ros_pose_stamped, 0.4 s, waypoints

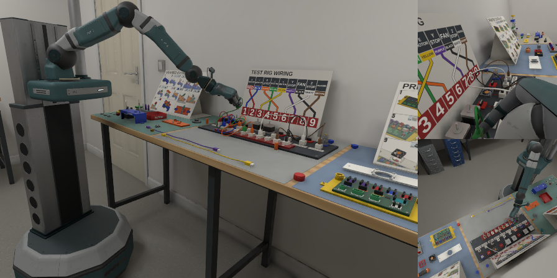R 734 363 134, 24 69 -69, 95 -31 2, 3, tips 15 34 125, 16 60 126, 6 45 63. Base. Camera 1154 -736 297, -44 86 -27, 89 46 3
pose: {position: {x: 0.7336, y: 0.3630, z: 0.1345}, orientation: {x: -0.741, y: -0.543, z: -0.325, w: 0.226}}
gripper: {position: 0.0030}
thumb: {thumb_x: 0.0151, thumb_y: 0.0344, thumb_z: 0.1245}
index: {index_x: 0.0160, index_y: 0.0596, index_z: 0.1263}
middle: {middle_x: 0.0064, middle_y: 0.0451, middle_z: 0.0626}
base: {forward: 0.0000, left: 0.0000, turn_left: 0.000}

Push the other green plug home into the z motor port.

pose: {position: {x: 0.8014, y: 0.3582, z: 0.0941}, orientation: {x: -0.752, y: -0.527, z: -0.331, w: 0.219}}
gripper: {position: 0.0000}
thumb: {thumb_x: 0.0163, thumb_y: 0.0533, thumb_z: 0.1176}
index: {index_x: 0.0187, index_y: 0.0397, index_z: 0.1182}
middle: {middle_x: 0.0063, middle_y: 0.0452, middle_z: 0.0626}
